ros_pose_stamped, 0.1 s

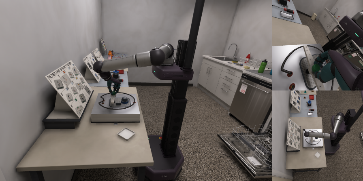R 469 159 154, 0 0 -100, -77 -64 0, 17, tips 7 31 123, 26 62 125, 6 64 125, -10 41 57, -21 41 52. Base. Camera 414 1124 589, -11 -91 -40, -99 9 6
pose: {position: {x: 0.4687, y: 0.1593, z: 0.1543}, orientation: {x: 0.906, y: -0.424, z: 0.003, w: 0.001}}
gripper: {position: 0.0175}
thumb: {thumb_x: 0.0068, thumb_y: 0.0305, thumb_z: 0.1232}
index: {index_x: 0.0256, index_y: 0.0620, index_z: 0.1248}
middle: {middle_x: 0.0056, middle_y: 0.0641, middle_z: 0.1254}
ring: {ring_x: -0.0099, ring_y: 0.0409, ring_z: 0.0573}
little: {little_x: -0.0214, little_y: 0.0405, little_z: 0.0518}
base: {forward: 0.0000, left: 0.0000, turn_left: 0.000}

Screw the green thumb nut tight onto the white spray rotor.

pose: {position: {x: 0.4676, y: 0.1601, z: 0.1554}, orientation: {x: 0.890, y: -0.455, z: 0.002, w: 0.001}}
gripper: {position: 0.0029}
thumb: {thumb_x: 0.0228, thumb_y: 0.0564, thumb_z: 0.1137}
index: {index_x: 0.0218, index_y: 0.0495, index_z: 0.1203}
middle: {middle_x: 0.0052, middle_y: 0.0487, middle_z: 0.1184}
ring: {ring_x: -0.0104, ring_y: 0.0412, ring_z: 0.0571}
little: {little_x: -0.0211, little_y: 0.0405, little_z: 0.0517}
base: {forward: -0.0001, left: 0.0000, turn_left: 0.000}
